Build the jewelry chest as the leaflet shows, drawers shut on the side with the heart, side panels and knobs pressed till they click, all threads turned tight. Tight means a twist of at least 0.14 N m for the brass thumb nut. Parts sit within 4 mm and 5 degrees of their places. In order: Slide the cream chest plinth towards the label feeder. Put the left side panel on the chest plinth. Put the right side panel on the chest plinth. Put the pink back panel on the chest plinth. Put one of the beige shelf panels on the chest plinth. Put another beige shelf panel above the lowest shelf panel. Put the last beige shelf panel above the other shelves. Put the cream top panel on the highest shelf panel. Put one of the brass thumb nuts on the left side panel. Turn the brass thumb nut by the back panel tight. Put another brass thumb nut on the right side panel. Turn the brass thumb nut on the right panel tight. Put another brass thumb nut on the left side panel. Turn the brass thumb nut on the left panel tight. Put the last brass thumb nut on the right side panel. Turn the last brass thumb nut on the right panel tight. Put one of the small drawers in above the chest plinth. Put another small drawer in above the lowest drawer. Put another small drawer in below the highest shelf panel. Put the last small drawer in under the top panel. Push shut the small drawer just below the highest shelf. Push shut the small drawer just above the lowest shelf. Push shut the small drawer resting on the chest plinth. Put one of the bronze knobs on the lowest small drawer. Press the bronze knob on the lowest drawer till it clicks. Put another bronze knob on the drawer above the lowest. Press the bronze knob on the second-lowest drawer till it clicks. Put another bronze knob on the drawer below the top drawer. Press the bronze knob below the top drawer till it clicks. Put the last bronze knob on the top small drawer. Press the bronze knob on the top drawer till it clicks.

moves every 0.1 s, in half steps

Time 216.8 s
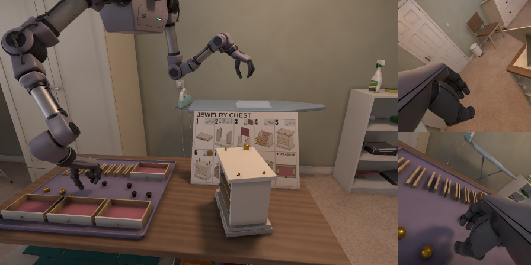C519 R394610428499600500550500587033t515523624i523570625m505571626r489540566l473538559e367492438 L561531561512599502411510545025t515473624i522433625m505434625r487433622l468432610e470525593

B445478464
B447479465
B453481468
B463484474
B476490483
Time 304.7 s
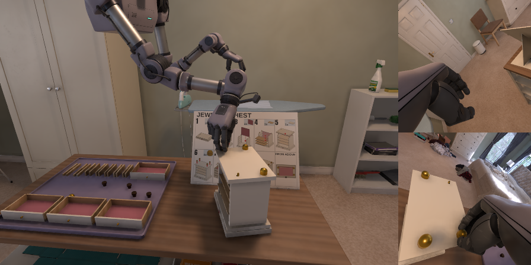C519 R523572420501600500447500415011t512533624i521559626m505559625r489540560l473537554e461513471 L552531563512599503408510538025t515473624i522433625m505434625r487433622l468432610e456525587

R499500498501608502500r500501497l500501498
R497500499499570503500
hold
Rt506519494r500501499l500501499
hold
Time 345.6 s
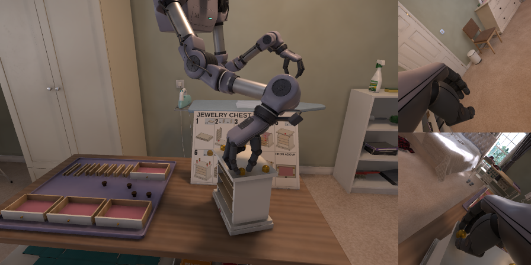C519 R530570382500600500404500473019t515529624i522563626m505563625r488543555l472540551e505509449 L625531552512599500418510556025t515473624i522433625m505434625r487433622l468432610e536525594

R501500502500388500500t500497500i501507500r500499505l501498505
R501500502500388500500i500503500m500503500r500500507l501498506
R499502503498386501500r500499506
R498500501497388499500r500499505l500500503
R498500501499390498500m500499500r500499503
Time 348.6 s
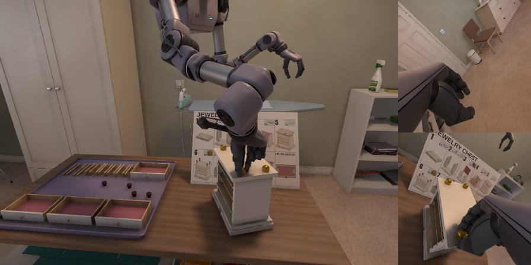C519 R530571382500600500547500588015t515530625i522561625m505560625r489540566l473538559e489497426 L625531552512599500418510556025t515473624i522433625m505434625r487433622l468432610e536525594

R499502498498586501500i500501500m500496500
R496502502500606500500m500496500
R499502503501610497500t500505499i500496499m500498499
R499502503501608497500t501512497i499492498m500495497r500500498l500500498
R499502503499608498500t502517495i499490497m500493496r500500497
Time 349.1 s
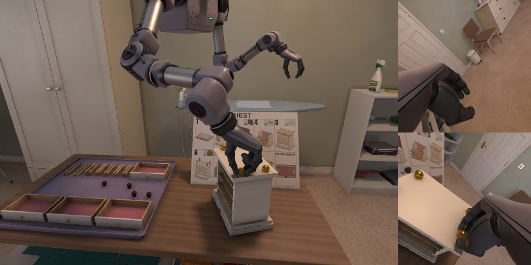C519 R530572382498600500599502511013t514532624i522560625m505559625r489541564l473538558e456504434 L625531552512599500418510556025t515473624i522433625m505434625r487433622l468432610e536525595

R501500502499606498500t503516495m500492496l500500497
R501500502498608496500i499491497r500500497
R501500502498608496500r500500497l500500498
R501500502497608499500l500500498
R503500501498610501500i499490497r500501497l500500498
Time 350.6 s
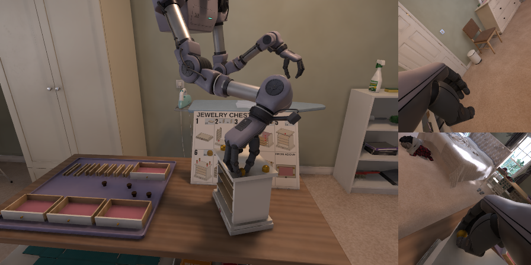C519 R530572381501600499404501472011t514532624i521559625m505558625r488543556l472540552e500513452 L625531552512599500418510556025t515473624i522433625m505434625r487433622l468432610e536525594

R501500502501610502500
R501498502503576501500
R501498502503532501500
hold
Rt504513496i499492497m500494497l500501499
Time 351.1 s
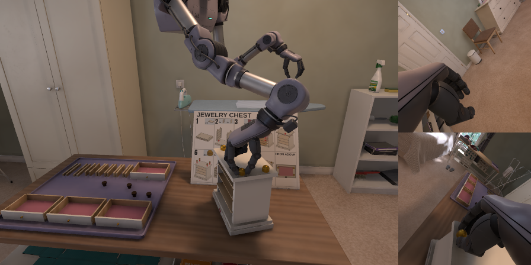C519 R530572382500600500401500516011t514532624i522559625m505558625r488543556l472540552e512501442 L625531552512599500418510556025t515473624i522433625m505434625r487433622l468432610e536525594

Rt503511497i499493498m500495498
R503498501500502500500t501505499i500497499m500498499
R502498499500504500500t499500500i500499500m500501500l500499501
R502496499500504500500t499499500i500500499
Ri500500499
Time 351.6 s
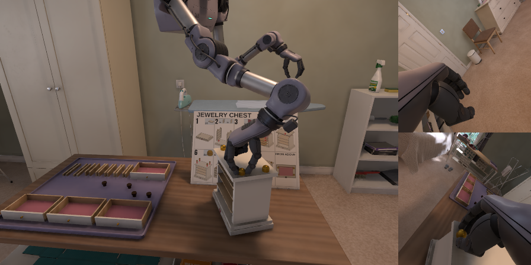C519 R530571382500600500402500518015t514531624i522561626m505560625r488543556l472539552e512500442 L625531552512599500418510556025t515473624i522433625m505434625r487433622l468432610e536525594

R502496499500468500500t500499500i500500499m500500499
R502496499500426500500t500498500i500501500m500502499
R502500504500402500500t500495500i501506500m500505499r500499502l500500501
R500500500500396500500t500496500i501507500m500507500r500499505l500499504
R500500500500396500500t501498500i500504500r500498506l500499505
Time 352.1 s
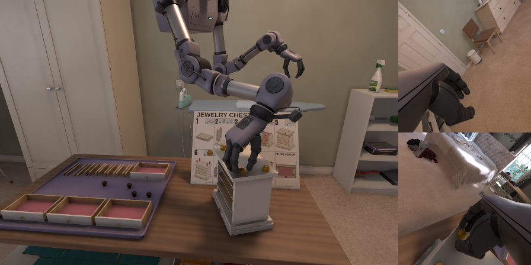C519 R531571381500600500414500449026t514527624i522568625m505567625r488542560l473539554e499513453 L625531552512599500418510556025t515473624i522433625m505434625r487433622l468432610e536525595

R499500503500394500500m500502500r500498506l500499505
R499500503499394498500i500499500m500499500r500499505l500499504
R498500501499396498500
R498500501499396498500
R498500501499394498500r500500501
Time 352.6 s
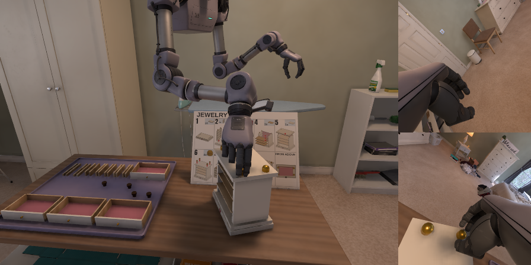C519 R531570382500600500492500400025t515527624i522567625m505567625r489540565l473538559e474521461 L625531552512599500418510556025t515473624i522433625m505434625r487433622l468432610e536525595

R498500501499394498500
R498500501499396498500
R500500500501394497500
R497500499501396497500
R499498498501430497500
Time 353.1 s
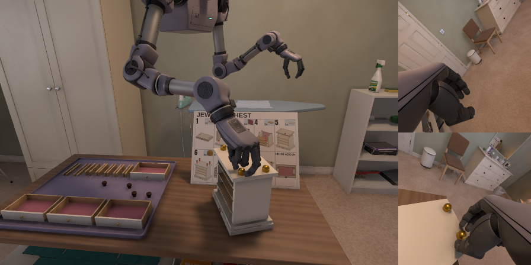C519 R530571382499600499575500434025t515527624i522567625m505567625r489540566l473538559e451515452 L625531552512599500418510556025t515473624i522433625m505434625r487433622l468432610e536525595

hold
hold
hold
R499500498500500500500
hold
Rt500502500i500497500m500498500
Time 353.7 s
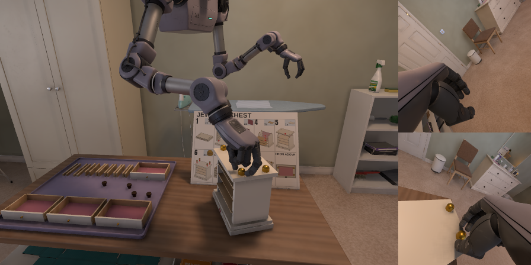C519 R531571382500600500579500438025t515527624i522567625m505567625r489540566l473538559e449513449 L625531552512599500418510556025t515473624i522433625m505434625r487433622l468432610e536525594

R500504500500502500500t500504500i500495500m500496500
R500506500500504500500m500496500
R500506500500504500500t500504500i500495500m500496500
R500502500500504500500t500503500i500495500m500496500
R500500500500504500500t500503500i500495500m500496500
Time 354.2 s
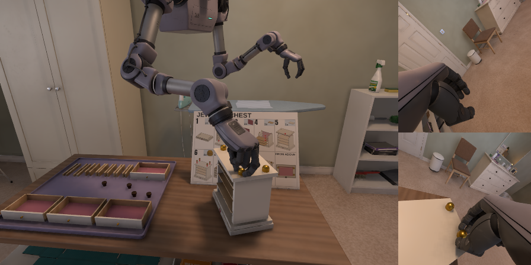C519 R530571382500600500577500436015t515531624i522560626m505561625r489540566l473538559e450513450 L625531552512599500418510556025t515473624i522433625m505434625r487433622l468432610e536525594

R500500500500518500500t500498500i499495500m500500501
R500500500500556500500t500504499i500497499m500498499
R500502500500590500500t501512497i500495498m500495498r500500497l500500498
R500502500500602500500t502517495i499493497m500493497
R499500498498604501500t502516495i499492497m500492497r500500497l500500497
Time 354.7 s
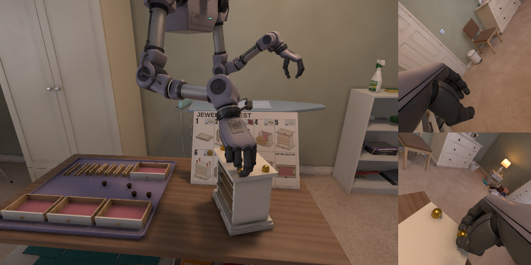C519 R531572382501600501522500403011t515533624i521559625m505560625r489540563l473538557e460519458 L625531552512599500418510556025t515473624i522433625m505434625r487433622l468432610e536525594

R499500498499602503500m500493496r500500497
R499500498499602503500l500500498
R500500500501602502500r500500497l500500498
R500500500501604502500m500493497r500500497l500500498
R500500500501604502500
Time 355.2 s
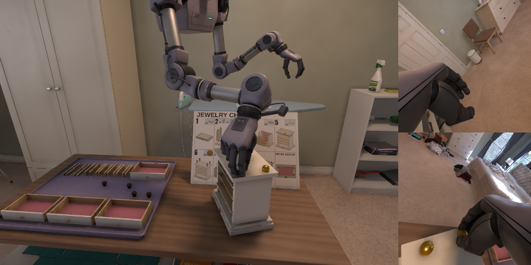C519 R531572381501600500435501424011t515533624i521559625m505560625r489540559l473538554e485520459 L625531552512599500418510556025t515473624i522433625m505434625r487433622l468432610e536525594

R498500501501604502500r500501497l500501498
R498500501501604502500
R498500501502590504500
R499498503501550502500r500501499l500501498
hold
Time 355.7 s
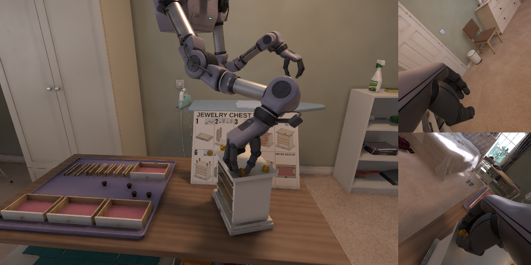C519 R530571381500600499401500483011t515533624i521559625m505560625r488542556l473539552e505509449 L625531551512599500418510556025t515473624i522433625m505434625r487433622l468432610e536525594

hold
hold
R503500501502500499500t501509497i500495498m500496498r500501500l500501500
R503498501502502499500t500501500i500499500m500499500r500501500l500500501
R501496502500504500500t500499500i500501500m500501500r500499500l500499500
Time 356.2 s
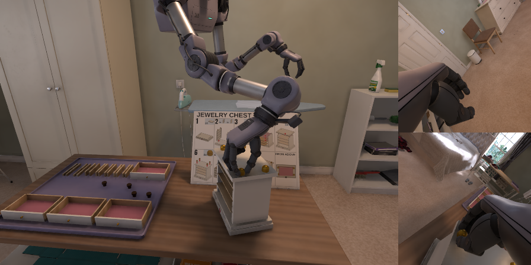C519 R530571381500600500401500485013t515532624i522560626m505561626r488543556l472540551e505508448 L625531552512599500418510556025t515473624i522433625m505434625r487433622l468432610e536525594

R499494503500496500500r500499500l500499500
R501496502502456499500t500499500
R501498502502414499500t500499500i500500499m500501500
R499502503500394500500t500496500i500503500m500504500
R500500500499388498500t500496500i501507499m500506500r500499504l500499503
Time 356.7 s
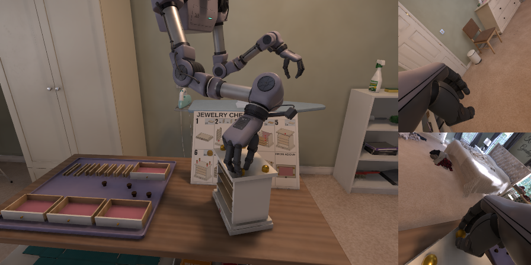C519 R530571382500600501427500432019t515530624i522563626m505564625r488542556l473539551e494516456 L625531552512599500418510556025t515473624i522433625m505434625r487433622l468432610e536525595

R500500500499388498500m500504500r500499505l500499505
R498498501497386499500i500503500r500499505
R498500501499384498500t500499500r500499506l500500505
R500498500499386498500
R500498500499390498500i500499500l500500503
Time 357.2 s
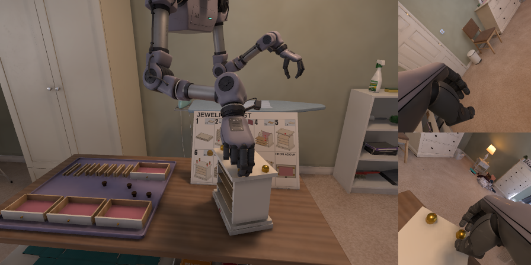C519 R530571382499600500520501402025t515527624i522567625m505567625r489540565l473538558e466521460 L625531552512599500418510556025t515473624i522433625m505434625r487433622l468432610e536525595

R500498500499388498500r500500502
R498498501501386497500
R499498498501386497500
R499498498501392497500
R499496498501400497500
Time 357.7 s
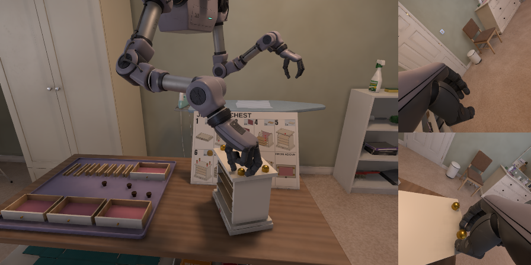C519 R530571382498600500589501455025t515527624i522567625m505567625r489540566l473538559e448510445 L625531552512599500418510556025t515473624i522433625m505434625r487433622l468432610e536525595

R502494499501430497500
hold
hold
R500500500502500499500
hold
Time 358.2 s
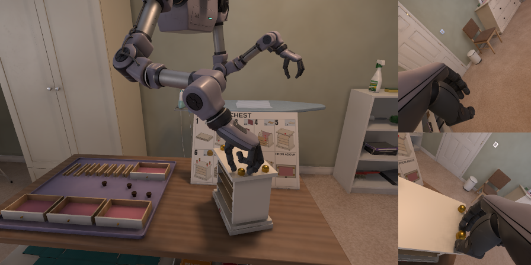C519 R530570382500600500599500484025t515527624i522567625m505567625r489540566l473538559e449506439 L625531552512599500418510556025t515473624i522433625m505434625r487433622l468432610e536525594

hold
R500504500i500499500m500499500
R500506500499502498500t500503500i500496500m500496500
R500506500499504498500t500504500i500495500m500495500
R498504501500504500500i500495500m500495500
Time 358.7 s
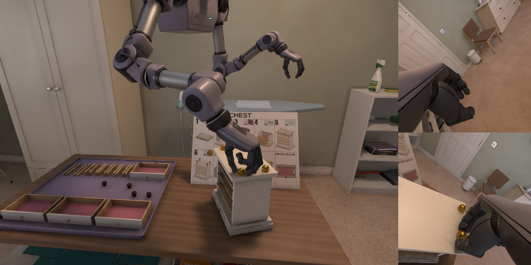C519 R530571382500600500599500483020t515529624i522564625m505564625r489540566l473538559e449506439 L625531552512599500418510556025t515473624i522433625m505434625r487433622l468432610e536525594

R500502500500504500500t500499500i500495500m500495500
R500500500500512500500i500495500m500495500
R500500500500544500500t500498500i500495500m500495500
R500502500500578500500t500502500i500498499m500499499
R501500502500568500500t501513497i500494498m500494497r500500498l500500499
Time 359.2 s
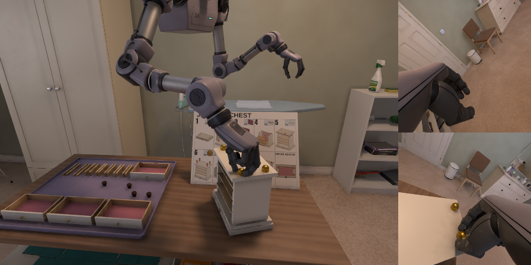C519 R531572382501600500585500448015t515529624i521558625m505560626r489540566l473538559e448510445 L625531552512599500418510556025t515473624i522433625m505434625r487433622l468432610e536525594

Rt502522493i499490496m500490495r500500497l500500497
R497500499498506501500t503525491i499488495m500486493r500500497
Rt503523491r500500497l500500498
Rt502523491i499487495m500485493r500500497l500500498
R499498498500502500500r500500497l500500498
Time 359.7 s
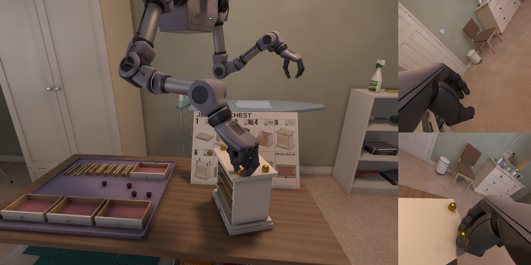C519 R530572382500600500582500442010t515533623i521557625m505559625r489540561l473538556e449512448 L625531552512599500418510556025t515473624i522433625m505434625r487433622l468432610e536525594

R499500498500526500500r500500497l500500498
R499500498500552500500
R500500500500548500500r500501497l500501498
hold
hold
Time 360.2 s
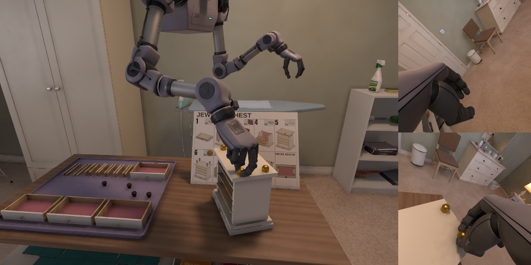C519 R531572382501600500563499422010t515533624i521556625m505559625r488541557l473539553e452516453 L625531552512599500418510556025t515473624i522433625m505434625r487433622l468432610e536525594

Rr500501499l500501498
R497500499501502502500
R497500499501526502500
R497500499500552500500r500502499l500501499
R500500500498546501500
hold
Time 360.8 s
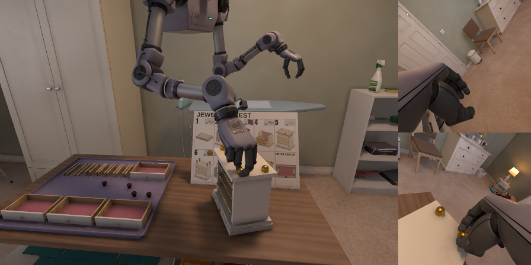C519 R530572382500600500541500409010t515533624i521556625m505559626r488543556l472540551e457519457 L625531552512599500418510556025t515473624i522433625m505434625r487433622l468432610e536525594

hold
R498500501500500500500
hold
R498500501500502500500
R498500501500526500500
R500500500502552499500
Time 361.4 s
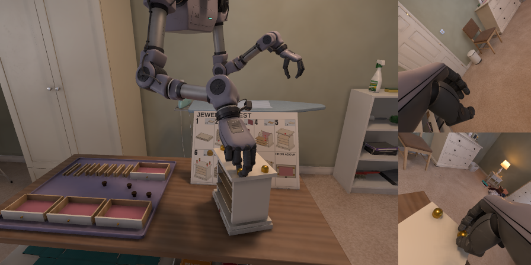C519 R530572382500600499532499405010t515533624i521556625m505559626r488543556l472540551e460519459 L625531552512599500418510556025t515473624i522433625m505434625r487433622l468432610e536525594

R501500502500546500500
R501500502500522500500
hold
hold
R499500503501524502500
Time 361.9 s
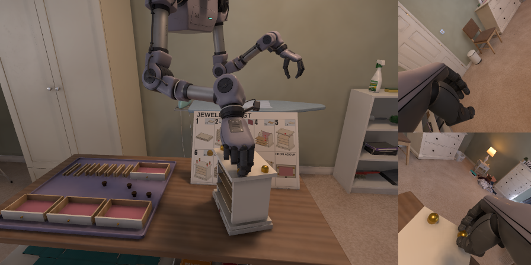C519 R530572382500600499511499401010t514533623i521556625m505560626r488543556l472540551e465521460 L625531552512599500418510556025t515473624i522433625m505434625r487433622l468432610e536525594

R498500501501544502500
R501500502500534500500t505523491m500484492
hold
hold
hold
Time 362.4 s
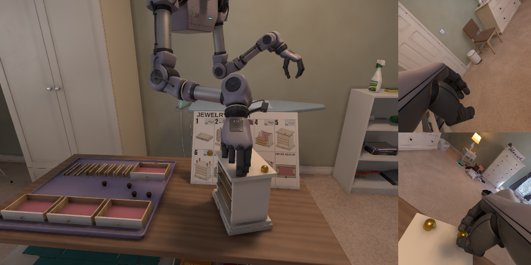C519 R530572382500600499491499400010t514533623i521556625m505560626r488543556l472540551e471521461 L625531552512599500418510556025t515473624i522433625m505434625r487433622l468432610e536525594

R501500502502524499500
R501500502502544499500
R501500502500534500500
hold
hold
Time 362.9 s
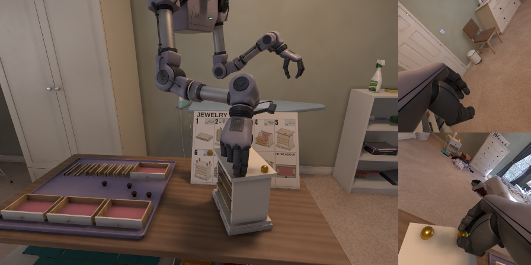C519 R530572382500600499471499404010t514533623i521556625m505560626r488543556l472540551e476521461 L625531552512599500418510556025t515473624i522433625m505434625r487433622l468432610e536525594

hold
R499500503502528499500
R499500503502550499500
R502500504500542500500t507523492
R502500504
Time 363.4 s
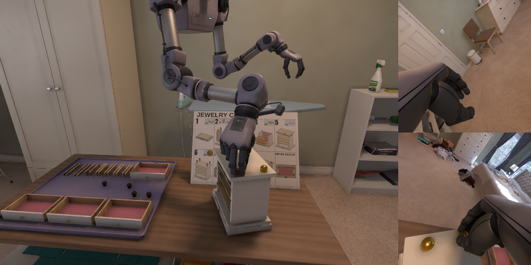C519 R530571381500600499449500414008t515534623i521554624m505561626r488543556l472540551e483520460 L625531551512599500418510556025t515473624i522433625m505434625r487433622l468432610e536525594

Rt505521492i499490496m500482491
hold
Rt501514495i499493497m500486493
Rt500505499i500497499m500495498
Rt500499500i500501500m500501500
hold
Rt500499500
Rt500499500i500500499m500499499
Rt500497500i500501499m500501499
